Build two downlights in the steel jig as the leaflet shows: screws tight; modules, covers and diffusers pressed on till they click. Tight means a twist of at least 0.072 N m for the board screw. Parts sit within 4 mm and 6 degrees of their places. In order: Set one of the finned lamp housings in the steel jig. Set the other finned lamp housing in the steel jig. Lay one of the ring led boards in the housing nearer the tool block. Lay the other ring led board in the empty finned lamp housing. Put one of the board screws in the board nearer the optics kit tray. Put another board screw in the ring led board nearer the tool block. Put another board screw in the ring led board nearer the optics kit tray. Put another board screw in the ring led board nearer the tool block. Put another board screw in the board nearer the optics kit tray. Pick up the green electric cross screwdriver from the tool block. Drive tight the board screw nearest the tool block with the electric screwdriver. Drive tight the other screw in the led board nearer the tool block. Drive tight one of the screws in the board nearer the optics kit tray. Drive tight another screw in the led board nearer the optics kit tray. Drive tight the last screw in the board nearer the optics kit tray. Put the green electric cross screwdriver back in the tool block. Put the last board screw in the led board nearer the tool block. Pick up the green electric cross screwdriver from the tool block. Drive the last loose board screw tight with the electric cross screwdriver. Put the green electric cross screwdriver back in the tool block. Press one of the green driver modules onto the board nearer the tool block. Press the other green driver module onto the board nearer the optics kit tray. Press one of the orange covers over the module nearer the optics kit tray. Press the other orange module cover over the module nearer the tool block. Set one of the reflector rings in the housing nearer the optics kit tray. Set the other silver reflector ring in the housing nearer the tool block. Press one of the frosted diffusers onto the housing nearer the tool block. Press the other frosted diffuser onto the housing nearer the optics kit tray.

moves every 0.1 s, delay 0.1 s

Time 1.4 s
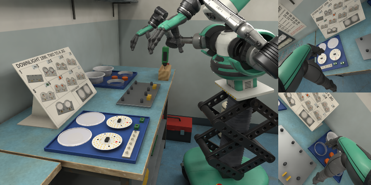C521 R505551560500600500400500493096t515488623i521606624m504606625r487607622l472604602e560547628 L525534453500600500600500506096t515512623i521394624m504394625r487393622l472396602e597530399

hold
L494504502
L483511504500501500500
R500500500 L471520507500502500500
L462527510500502500500
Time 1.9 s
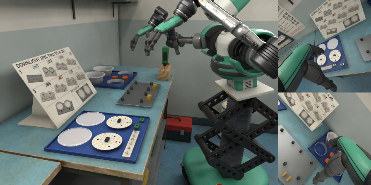C521 R505551560500600500400500493096t515488623i521606624m504606625r487607622l472604602e560547628 L520537454500600500600500505096t515512623i521394624m504394625r487393622l472396602e596531400

L457530511500502500500
L456532511500503500500
L455533511500503501500
L455533512500503501500e475507515
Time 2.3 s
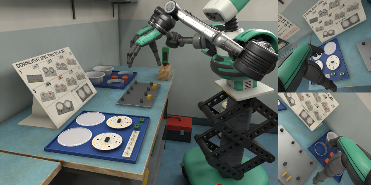C521 R505551560500600500400500493096t515488623i521606624m504606625r487607622l472604602e560547628 L502549458501600500600499502096t515512623i521394624m504394625r487393622l472396602e586534404

L454533512500502501500e475506517
L454532512500502501500
L455533511500503501500
L455533511500503501500
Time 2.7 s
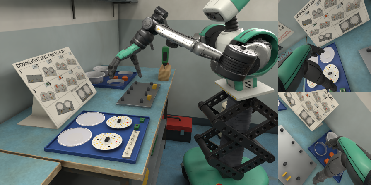C521 R505551560500600500400500493096t515488623i521606624m504606625r487607622l472604602e560546628 L483563463501600500600499498096t515512623i521394624m504394625r487393622l472396602e574537412

L455532511500502501500
L456531511500502501500
L463527510500502502500
L471521508500502502500
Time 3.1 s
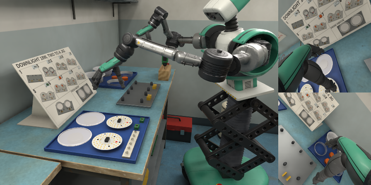C521 R505551560500600500400500493096t515488623i521606624m504606625r487607622l472604602e560546628 L465576467502600500600498494096t515512623i521394624m504394625r487393622l472396602e563542423

L481512504
L492505502
hold
hold
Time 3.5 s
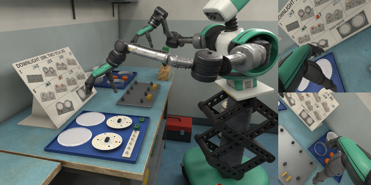C521 R505551560500600500400500493096t515488623i521606624m504606625r487607622l472604602e560546628 L458581469501600500600499493096t515512623i521394624m504394625r487393622l472396602e558544431

hold
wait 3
B500500501
B500499502
B501499502
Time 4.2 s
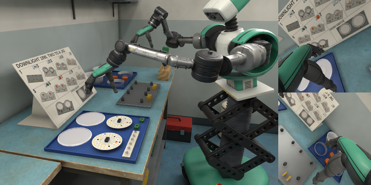C521 R505551560500600500400500493096t515488623i521606624m504606625r487607622l472604602e560546628 L458581469500600500600500493096t515512623i521394624m504394625r487393622l472396602e558544430

L500499500 B501498503
B501498503
B501498504
B501498504
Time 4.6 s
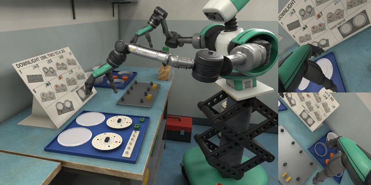C521 R504551559500600500400500492096t515488623i521606624m504606625r487607622l472604602e559546628 L458581468500600500600500494096t515512623i521394624m504394625r487393622l472396602e559544430

B501498506
B501497506
B501497506
B501497506
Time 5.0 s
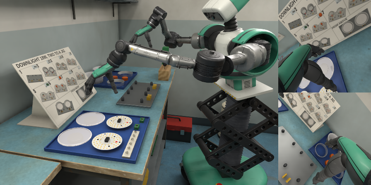C521 R503551558500600500400500491096t515488623i521606624m504606625r487607622l472604602e557546628 L458581466500600500600500495096t515512623i521394624m504394625r487393622l472396602e560544430

B502497507
B502496508
B502496508
B501496508
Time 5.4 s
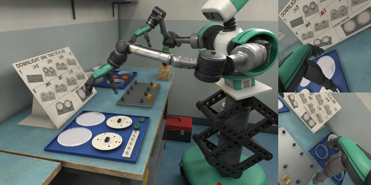C521 R502551557500600500401500489096t515488623i521606624m504606625r487607622l472604602e554546628 L459581464500600500600500497096t515512623i521394624m504394625r487393622l472396602e561544430

B502496508
B502496509
B502496509
B502495509
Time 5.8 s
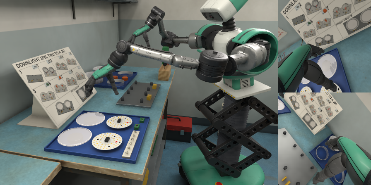C521 R501551555500600500401500486096t515488623i521606624m504606625r487607622l472604602e550546627 L460581462500600500600500500096t515512623i521394624m504394625r487393622l472396602e562544430

B502495509
B502495509
B502496509
B502496510
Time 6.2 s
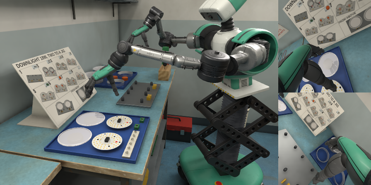C521 R499551554500600500401500484096t515488623i521606624m504606625r487607622l472604602e547546627 L460581459500600500600500502096t515512623i521394624m504394625r487393622l472396602e564544430

B502496510
B502495509
B502495508
B502496509
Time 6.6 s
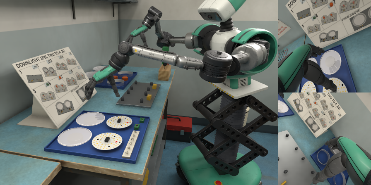C521 R497551551500600500402500481096t515488623i521606624m504606625r487607622l472604602e543546626 L461581456500600500600500505096t515512623i521394624m504394625r487393622l472396602e566544429

B502496509
B501496508
B501496508
B502496508
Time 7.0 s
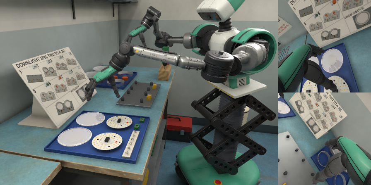C521 R495551549500600500402500479096t515488623i521606624m504606625r487607622l472604602e540546625 L462581453500600500600500508096t515512623i521394624m504394625r487393622l472396602e567544429

B502496507
B501497507
B501497507
B502497506
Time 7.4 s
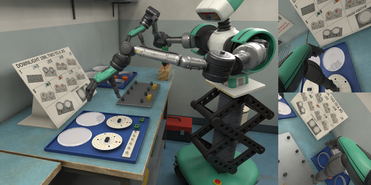C521 R494551548500600500403500477096t515488623i521606624m504606625r487607622l472604602e537546625 L463581451500600500600500510096t515512623i521394624m504394625r487393622l472396602e568544429

B502497505
B501498505
B501498504
B501498504
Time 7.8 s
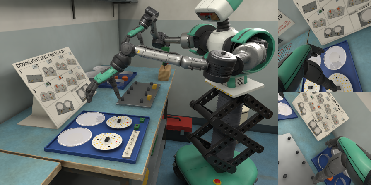C521 R493551547500600500403501475096t515488623i521606624m504606625r487607622l472604602e534546624 L463581449500600500599500511096t515512623i521394624m504394625r487393622l472396602e569544429

B500498503
B500499503
hold
hold
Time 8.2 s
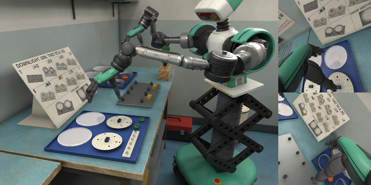C521 R493551546500600500403500474096t515488623i521606624m504606625r487607622l472604602e533546624 L464581448500600500599500512096t515512623i521394624m504394625r487393622l472396602e570544429

B500499501
B502497507
B505490521
B508483536
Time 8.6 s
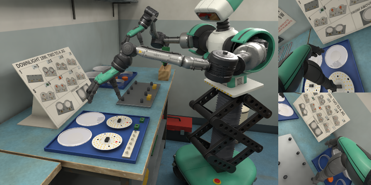C521 R492551545500600500404500473096t515488623i521606624m504606625r487607622l472604602e532546623 L465581447500600500599500513096t515512623i521394624m504394625r487393622l472396602e571544429

B510479543
B509482537
B505489522
hold
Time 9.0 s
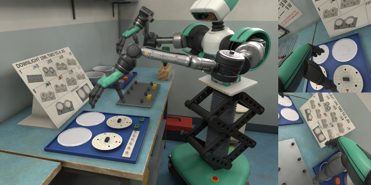C521 R486551537501600500407501463096t515488623i521606624m504606625r487607622l472604602e518546619 L469581436500600500597500524096t515512623i521394624m504394625r487393622l472396602e577544430

hold
hold
hold
hold
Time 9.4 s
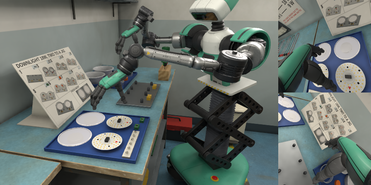C521 R487551535500600500408500462096t515488623i521606624m504606625r487607622l472604602e516546618 L471581434500600500597500525096t515512623i521394624m504394625r487393622l472396602e578544430

hold
hold
hold
Rm500497500
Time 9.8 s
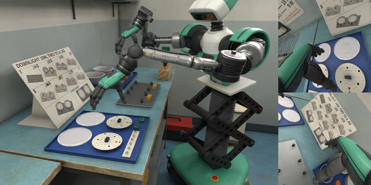C521 R486551536500600500408500462096t515488623i521606624m504606625r487607622l472604602e516546618 L470581435500600500597500525096t515512623i521394624m504394625r487393622l472396602e578544430

Ri498500500m500480498r500487501l500497502
Ri496500500m501453483r500460494l502476507
Ri495500500m502443459r502439468l506444494
Ri496500500m502459454r503448450l507438465
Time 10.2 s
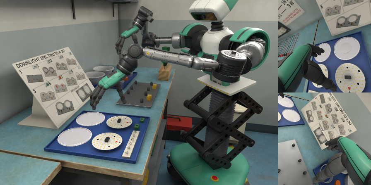C521 R486551536500600500408500462092t515488623i519606624m504584622r487591622l472598605e516546618 L470581435500600500597500525096t515512623i521394624m504394625r487393622l472396602e578544430

Rm501483466r502474452l505460454
Rm501497485r501494473l502489463
Rl500500487
Rl501500497
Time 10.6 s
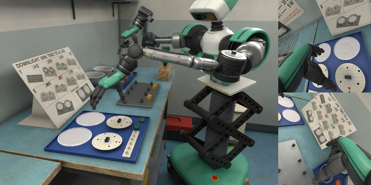C521 R486551536500600500408500462072t515488623i515605624m506544576r490540569l479538565e516546618 L470581435500600500597500525096t515512623i521394624m504394625r487393622l472396602e578544430

Rr500500499l501500498e501493504
Re504483511
Re506476513
R501498500e506475511
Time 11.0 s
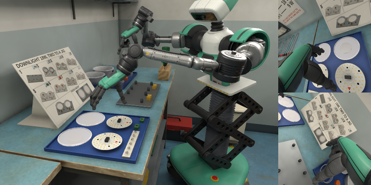C521 R486551536500600501408501462072t515488623i515605624m506544575r490540566l479538561e517543620 L470581435500600500597500525096t515512623i521394624m504394625r487393622l472396602e578544430

Rl500501499e507476512
Re507478510
Re508477509
R500499500e507480507
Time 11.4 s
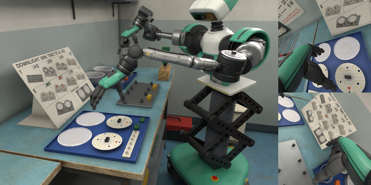C521 R486551536500600501408501462072t515488623i515605624m506544575r490540566l479539560e520533624 L470581435500600500597500525096t515512623i521394624m504394625r487393622l472396602e578544430

Re506483505
hold
hold
hold
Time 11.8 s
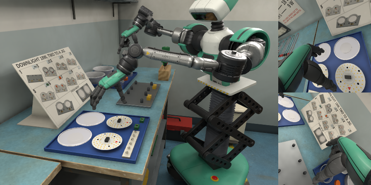C521 R486551536501600501408501462072t515488623i515605624m506544575r490540566l479539560e522526626 L470581435500600500597500525096t515512623i521394624m504394625r487393622l472396602e578544430

hold
hold
R493502502500504501500t500505501i500490501
R485506504500509501500t500510501i500485501
R476510506500514500500t500511501i500484501
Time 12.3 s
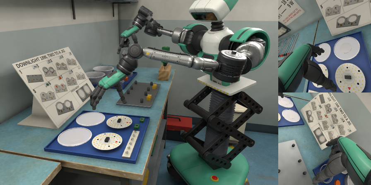C521 R486551536501600501407501462072t515488623i515605624m506544575r490540566l479539560e522527626 L470581435500600500597500525096t515512623i521394624m504394625r487393622l472396602e578544430

R471513508500517500500t500513500i500494500
R469514509500518500500t500505501i500494501
R469514510500519500500t500520500i501479499m500500497r500501498l500500498
R469513512500519501500t500504500i500499500m500500499r500501500l500499500
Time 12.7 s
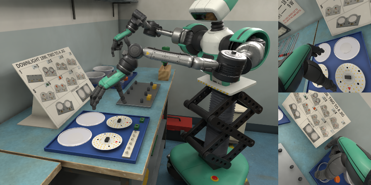C521 R474557539501600500401501485049t515503624i515589625m506544575r490540566l479539560e520528623 L470581435500600500597500525096t515512623i521394624m504394625r487393622l472396602e578544430

R470513513500519501500t500514499i500490499m500500499r500500499l500500499e496499492
R472514515500519500500t500494499i499511500m500500502r500500501l500500501
R473513517500520500500
R474514518500520501500m500500501
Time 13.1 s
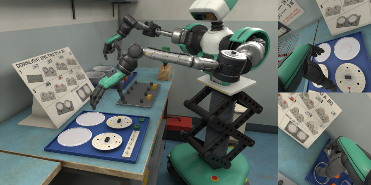C521 R461562544500600500401500513032t515514624i515579625m506544573r490540565l478539559e518528619 L470581435500600500597500525096t515512623i521394624m504394625r487393622l472396602e578544430

R474513519500519501500t500497500
R476513521500519501500
R477513523500519500500
R479513524500519500500
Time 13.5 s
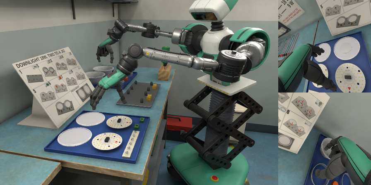C521 R450568552500600500409500541044t515506624i515587625m506544574r490541566l478539560e516530616 L470581435500600500597500525096t515512623i521394624m504394625r487393622l472396602e578544430

R479513526500519500500
R480513527500519501500
R481513528500519501500
R482512529500519500500
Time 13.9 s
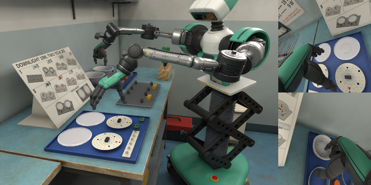C521 R442573561500600499421501562044t515506624i515587625m506544574r490541566l478539560e514532613 L470581435500600500597500525096t515512623i521394624m504394625r487393622l472396602e578544430

R482513529500519500500
R481513529500519500500
R481512528501519500500
R482512528501519500500
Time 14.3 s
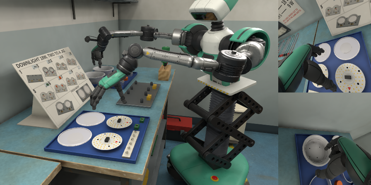C521 R432579575500600499444501583044t515506624i515587625m506544574r490541566l478539560e513534609 L470581435500600500597500525096t515512623i521394624m504394625r487393622l472396602e578544430

R484512526500517501500
R487510522500514501500
R490507516500511500500
R494503508
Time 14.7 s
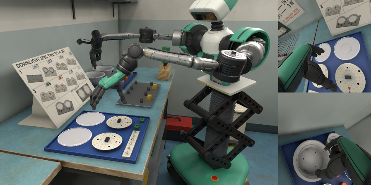C521 R425584585500600499466501594044t515506624i515587625m506544574r490541566l478539560e511536601 L470581435500600500597500525096t515512623i521394624m504394625r487393622l472396602e578544430

R498500502501502501500
R500499500501500501500
R501499500
hold
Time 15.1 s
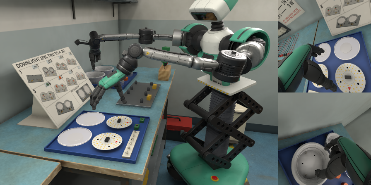C521 R424585587500600500471500596044t515506624i515587625m506544574r490541566l478539560e510537598 L470581435500600500597500525096t515512623i521394624m504394625r487393622l472396602e578544430

hold
hold
Re500494499
R500499500e500490498
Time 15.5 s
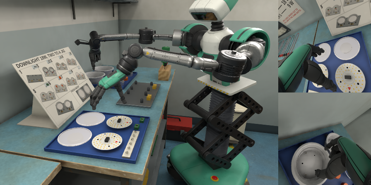C521 R424585588500600500471500596044t515506624i515587625m506544574r490541566l478539560e510537598 L470581435500600500597500525096t515512623i521394624m504394625r487393622l472396602e578544430

Re500488497
R500499499e501488497
Re501488497
R500499500e501490496
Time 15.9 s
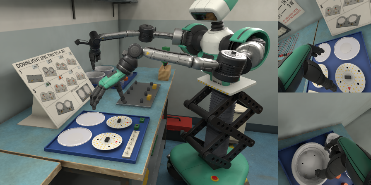C521 R424585587500600500471500596044t515506624i515587625m506544574r490541566l478539560e510532597 L470581435500600500597500525096t515512623i521394624m504394625r487393622l472396602e578544430

Re501488494
R500498500
hold
hold
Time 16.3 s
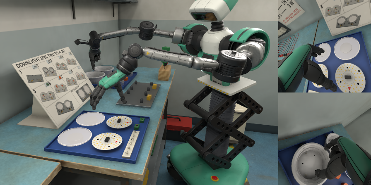C521 R424585588500600500471500596044t515506624i515587625m506544574r490541566l478539560e511528595 L470581435500600500597500525096t515512623i521394624m504394625r487393622l472396602e578544430

hold
R500501500500495501500
R500501500500491501500
R500502501500486500500
R500503501500483500500
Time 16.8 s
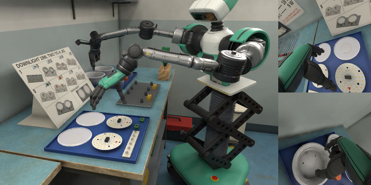C521 R424585588499600500465500594044t515506624i515587625m506544574r490541566l478539560e511527598 L470581435500600500597500525096t515512623i521394624m504394625r487393622l472396602e578544430

R500503500500482500500
R500503500500481500500
R500503500500481500500
R500503501500481501500
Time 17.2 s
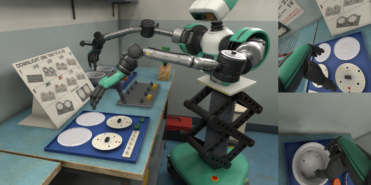C521 R424587587500600500445500584044t515506624i515587625m506544574r490541566l478539560e514525607 L470581435500600500597500525096t515512623i521394624m504394625r487393622l472396602e578544430

R500503501500481501500
R500503501500481500500
R500503500500481500500
R500503500500480500500
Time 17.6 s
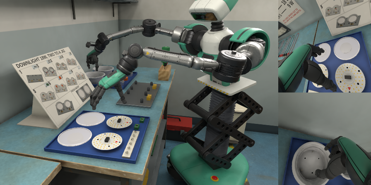C521 R424588588500600500422500563044t515506624i515587625m506544574r490541566l478539560e516525615 L470581435500600500597500525096t515512623i521394624m504394625r487393622l472396602e578544430

R500503501500480500500
R500503501500481501500
R500503500500481501500
R500502500500481500500
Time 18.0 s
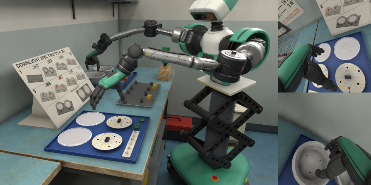C521 R423590588500600500409500541044t515506624i515587625m506544574r490541566l478539560e519527622 L470581435500600500597500525096t515512623i521394624m504394625r487393622l472396602e578544430

R500503501500481500500
R500503501500481500500
R500504501500481501500
R499503501500482501500
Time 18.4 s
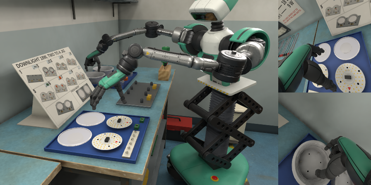C521 R423591588500600500401500511044t515506624i515587625m506544574r490541566l478539560e522529627 L470581435500600500597500525096t515512623i521394624m504394625r487393622l472396602e578544430

R500503500500482500500
R500503500500483500500
R500506500500485500500
R500510501500488500500
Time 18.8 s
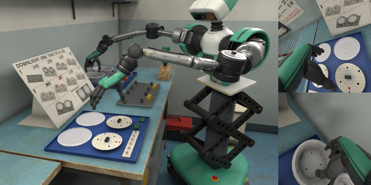C521 R423593587500600500401500484044t515506624i515587625m506544574r490541566l478539560e523531629 L470581435500600500597500525096t515512623i521394624m504394625r487393622l472396602e578544430

R500517500500492500500
R500522501
R500521500499499500500
R500516500
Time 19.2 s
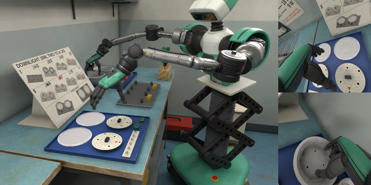C521 R423599588500600500404500472044t515506624i515587625m506544574r490541566l478539560e522534629 L470581435500600500597500525096t515512623i521394624m504394625r487393622l472396602e578544430

R500508500
hold
hold
hold
hold
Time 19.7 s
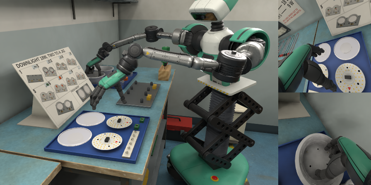C521 R423604588500600499404500472044t515506624i515587625m506544574r490541566l478539560e522536629 L470581435500600500597500525096t515512623i521394624m504394625r487393622l472396602e578544430

Rt498488500i506504501
Ri506512500
Ri505512499
Ri502511498
Rt498497499i501512497
